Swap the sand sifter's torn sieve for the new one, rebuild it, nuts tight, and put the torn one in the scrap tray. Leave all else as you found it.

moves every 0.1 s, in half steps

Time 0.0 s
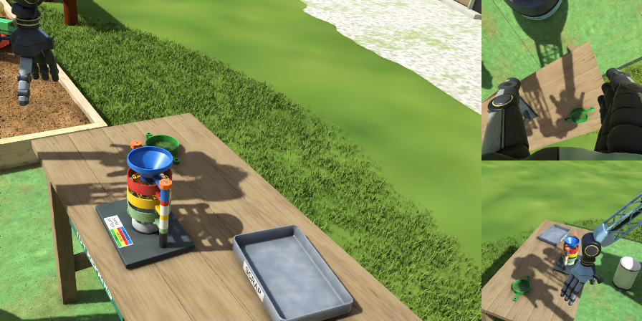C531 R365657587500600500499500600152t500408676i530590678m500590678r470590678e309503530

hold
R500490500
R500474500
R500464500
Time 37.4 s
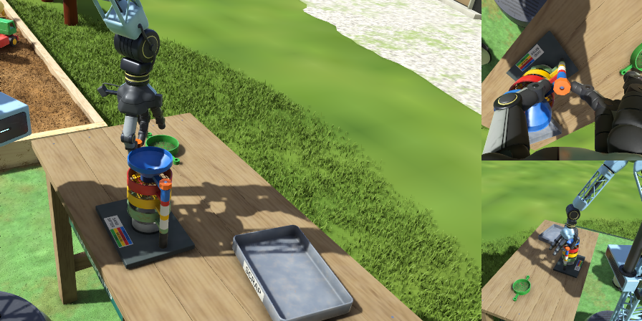C531 R450667535500600500528500596035t500466675i530614665m500525677r470615665e407503483

R501498498500606500500t500501500
R500498500500606500500t500504500r500501500
R499498502501604498500t500505500i500502498m500501500r500503498
R500498500501604498500t500501501i500510492m500500502r500510491
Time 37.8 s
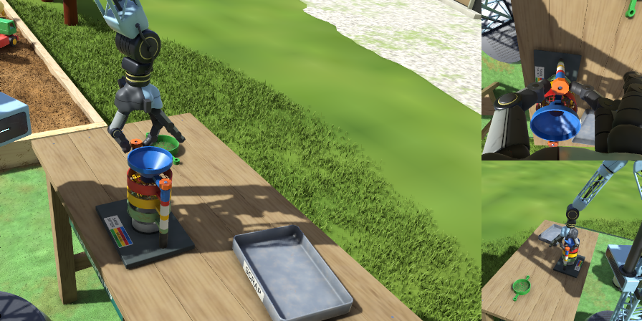C531 R450667535500600500588500548033t500468675i530615665m500524677r470616665e402501491

R498500499500604500500t500502501m500498502e481494534
R497500500500584500500t500504501m500497501
R500500500500536500500
R500500500500480500500t500502499m500496498
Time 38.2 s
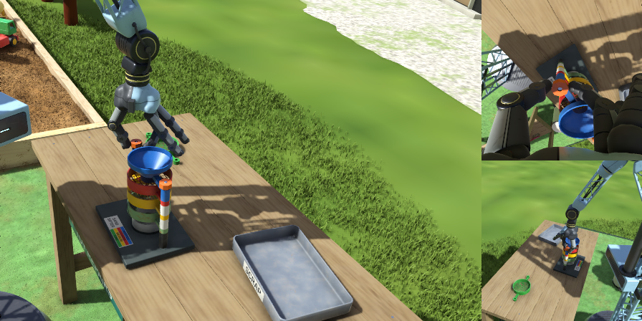C531 R449667535500600500600500493029t500470676i530624657m500522678r470619662e399500497

R501500498500432500500t500506498i500496503m500489496r500503497
R501500498500404500500t500513495i500493506m500480492r500499500
R500500500500396500500t500519493i500493506m500473488r500496503
R498498499500394500500i500492506r500495504
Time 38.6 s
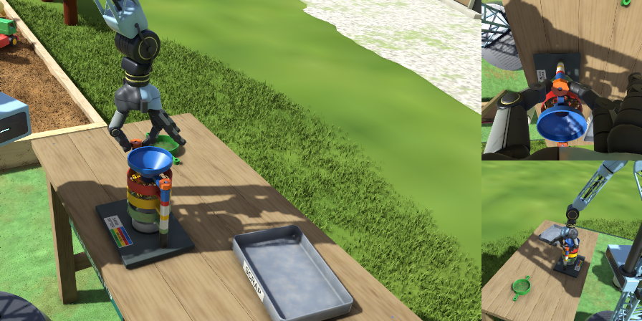C531 R450667535500600500585500552025t500471675i530619662m500520677r470614666e403501490

R500498497500394500500t500519494i500492506m500473489r500496503
R500498497500394500500t500514496i500495504m500479492r500499501
R500498497500394500500t500504499i500502499m500493498r500501499
R501498496500402500500t500499500i500505496m500499500r500502498
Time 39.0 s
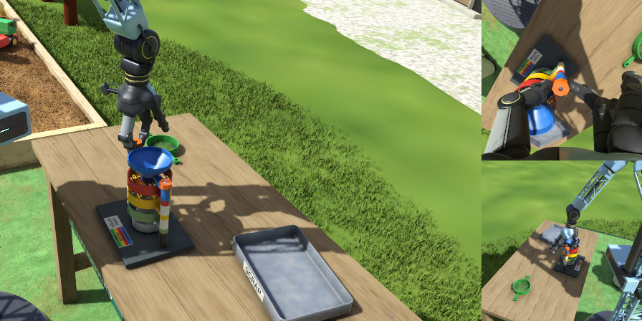C531 R449667536500600501522499597025t500472675i530613666m500521678r470611669e408503481

R501498496500444500500t500498500m500500499
R500500497499496502500t500497500m500499499
R502502497500548500500m500498499
R501502498500586500500t500494500m500500499
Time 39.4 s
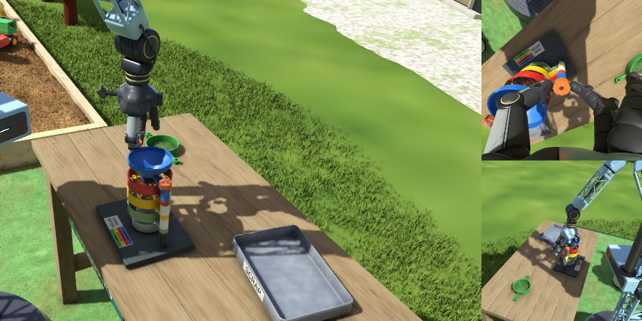C531 R450667535500600500505500600029t500471675i530617663m500524678r470607671e409504480

R498498499500604500500r500506496
R500498500500606500500t500498500
R500498500500606500500t500501500
R500500500500604500500t500499501i500506495m500502501r500506495
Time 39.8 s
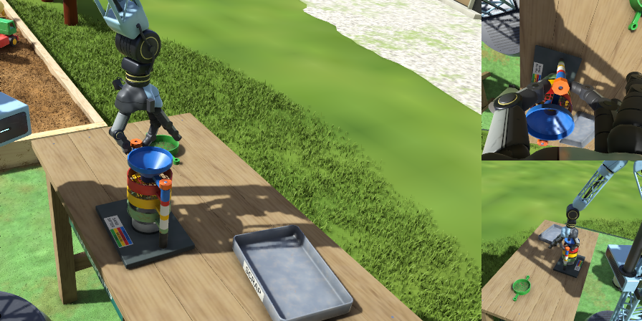C531 R450667535500600500579500561034t500467675i530618663m500524677r470612668e404501489

R500498500501604498500t500502501i500507494m500498501r500513489
R500498500501604498500t500504501
R498498499500576500500
R500500500500524500500t500501500
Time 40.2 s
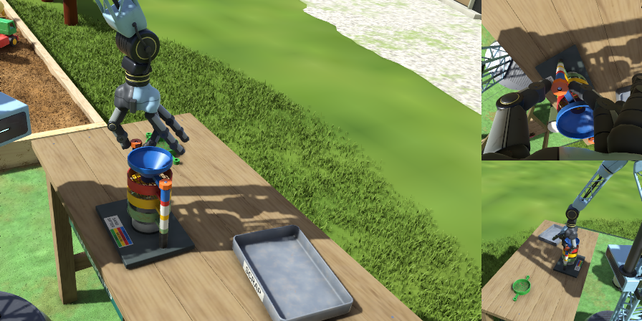C531 R450666535500600500600500494030t500469676i530624657m500523678r470620661e399500497

R500500500500470500500t500505498i500498502m500493497r500504497
R500500500498426499500t500512496i500495505m500482493r500499500
R501500498498400499500t500519493i500493506m500473488r500495504
R500500500500394500500i500492506r500492506
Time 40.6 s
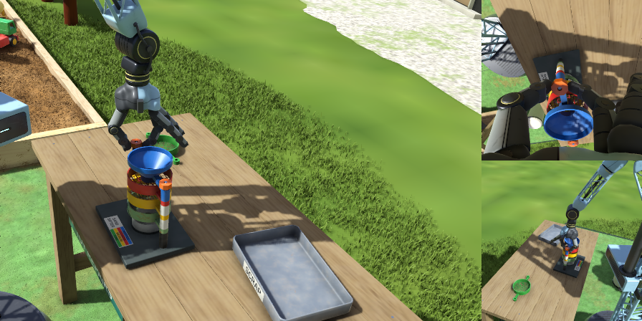C531 R450667535501600500592499538025t500471675i530621661m500519677r470620661e401501493

R498500499499394502500t500518494i500492506m500473489r500492506
R500500497499394502500i500492506r500492506
R500500497500396500500t500511496i500496503m500482493r500497502e528514448
R501500496500396500500t500502499i500502499m500495498r500503498
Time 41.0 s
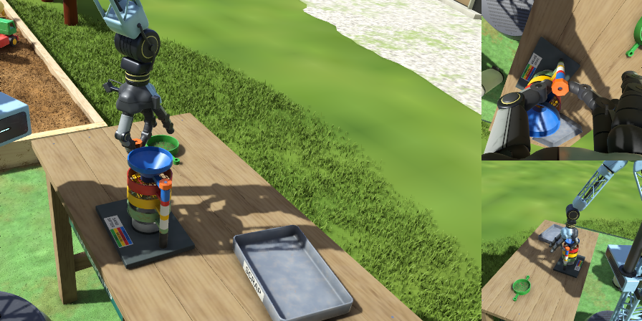C531 R449667536501600500538500593024t500473675i530612667m500520677r470611668e407503484

R501500496499408502500t500499500i500505496m500500499r500505496
R501500496t500498500m500500499
R501500496500508500500t500498500m500499499
R502500497501558498500t500497500m500499499
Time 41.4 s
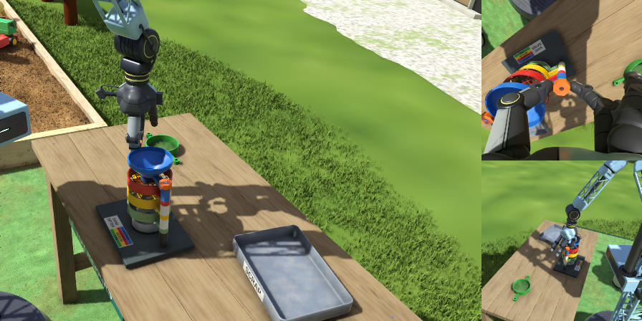C531 R450667535500600500503500600028t500472675i530616664m500523677r470616664e409504479

R500500497502592501500t500495501m500500499
R498500499502604501500
R501498498500606500500t500499500
R500498500498606499500t500501500r500501500
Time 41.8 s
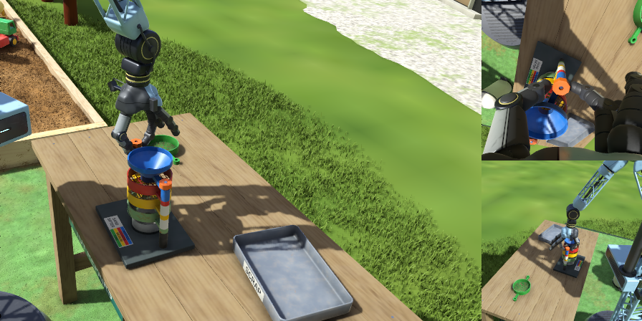C531 R450667535500600500569500573032t500468675i530616663m500524676r470616664e405502487

R499498502500604500500t500500501i500508493m500502502r500509493
R500500500501604498500t500503501m500499502
R501500498501602498500t500504500m500498501
R499498502500566500500t500502499i500502498m500497499r500502498
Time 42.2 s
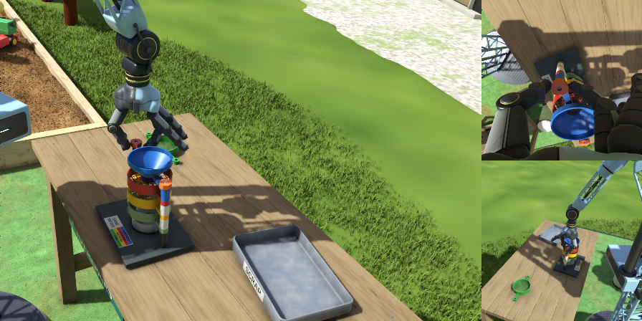C531 R450667535500600501600500503031t500469676i530624657m500524678r470624658e400500496

R499498502500514500500t500508497i500497503m500489495r500498502
R501500498498460499500t500514495i500495504m500480491r500494505
R500500497498418499500t500517494i500492506m500476490r500493506
R500500497500398500500i500492506m500478491r500492506
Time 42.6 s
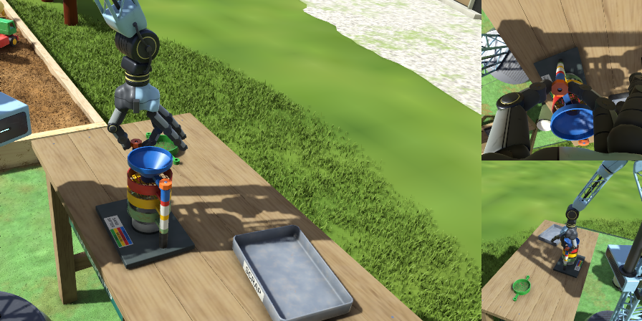C531 R450667536501600500597499522024t500472675i530619661m500519676r470620661e401500494

R500500497499392502500t500518494i500492506m500477490r500492506
R501498496499392502500i500492505r500492506
R501498496500394500500i500492505m500476490r500492505
R502500494500394500500t500509497i500498502m500486495r500497502
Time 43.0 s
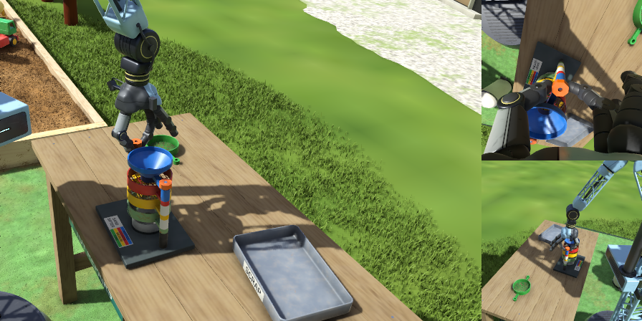C531 R449667536500600500553500585023t500473675i530610667m500520676r470611668e405502486

R502500494500392500500t500501500i500504498m500498500r500504497
R504500495499412502500t500499500i500506496m500499500
R504500495500462500500t500498500m500499500
R501502498500502500500t500498500m500498499
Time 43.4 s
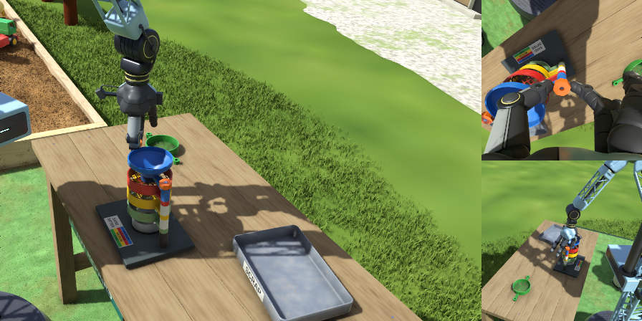C531 R449666535500600500499500600027t500473675i530614665m500523677r470614666e409504479

Rt500497500m500498499
Rt500496500m500499499
R501500496m500500499
Rt500496500
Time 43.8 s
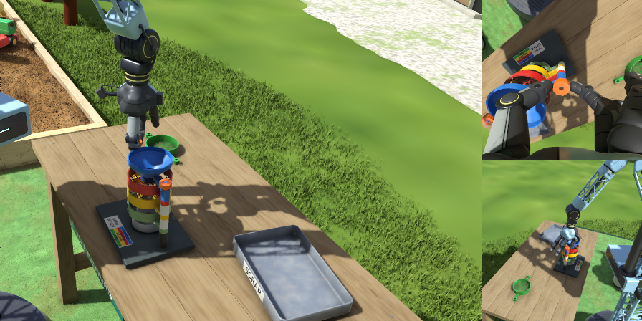C531 R450667536501600500503500600029t500471674i530615664m500523677r470614665e409504479

R501500496500512500500t500495500m500499498
R501500496500540500500
R500500497502566501500t500495501m500498499
R500498500502576501500t500499500
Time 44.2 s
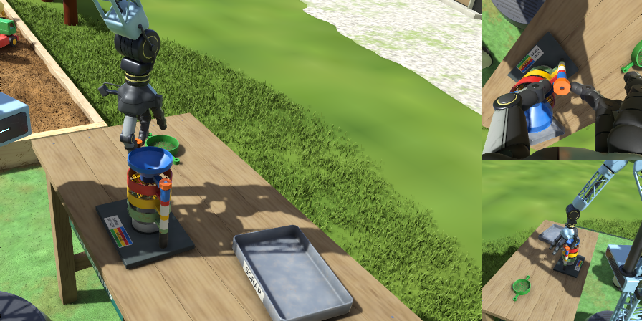C531 R450667535500600500522500597033t500468674i530615664m500525676r470614665e407503482

R500498500500578500500t500500501i500510493m500504502r500510491
R500498500500576500500t500504501m500505502
R500500500500560500500t500508501i500508494
R500500500500522500500t500499500m500499500r500504497
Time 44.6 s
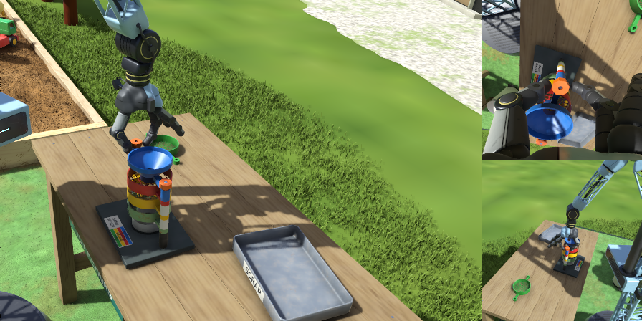C531 R450667535500600500575500567035t500470675i530624657m500528678r470623658e404502488

R500500500500482500500t500504499i500498502m500488498r500499501
R500500500500448500500t500510496i500494505m500478493r500496504
R498500499500428500500t500517494i500491508m500471489r500493506
R498500499500422500500t500516494i500491507r500492506
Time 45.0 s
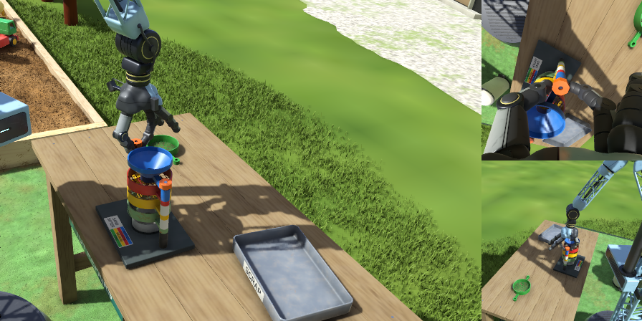C531 R450667535500600500557500582025t500472675i530621660m500520676r470622659e406502485

R498498499500422500500t500509497i500498502m500486495r500497502
R500498497500422500500t500501500i500504497m500498499r500503497e521512460
R500498497500438500500t500498501i500506495m500501500r500506495
R500498497500478500500t500497501
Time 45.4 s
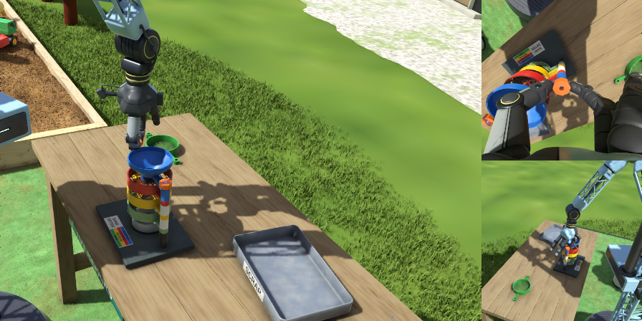C531 R449666535500600500499500600027t500472674i530620661m500523677r470620660e410505478

R501500498500522500500m500499499
R502498497500566500500t500497500m500499500
R500496497500594500500t500497500
R498496499501604498500t500499500m500499500
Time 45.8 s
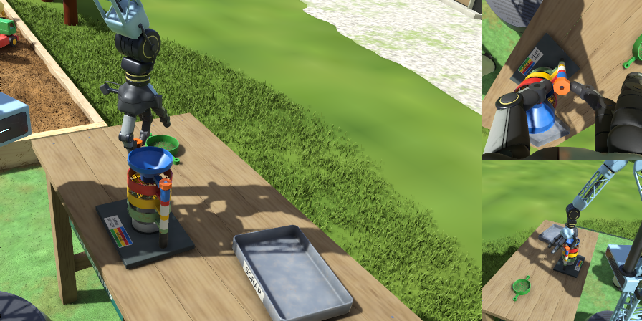C531 R450666535500600500539500592032t500470675i530618663m500525677r470622659e407503483

R500498500501606498500t500501500m500498499
R500498500500606500500
R500498500500604500500t500500501i500507494m500501501r500503498
R500498500500604500500t500503501m500499502
